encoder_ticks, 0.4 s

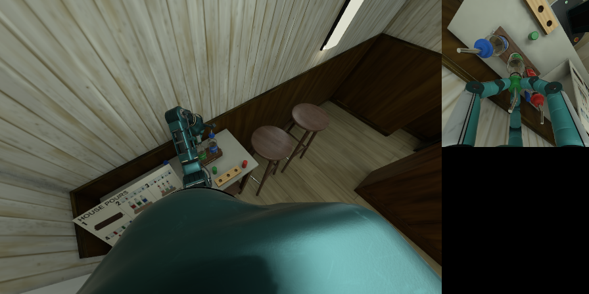R joints 5 29 93 -33 -96 -134, 549 -100 1068, 0 -1 -100, -47 88 -1, 19, tips 0 -18 150, 15 9 150, -15 9 150. Torso joints 835. Base. Camera 92 -28 1715, 47 -22 -85, -41 -91 0
2101,2379,3106,1667,953,522,19,0,-18,150,15,9,150,-15,9,150,835,0,0,2048

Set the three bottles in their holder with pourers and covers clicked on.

2101,2363,3084,1667,988,545,4,0,-4,143,-2,-3,139,2,-3,139,835,0,0,2048
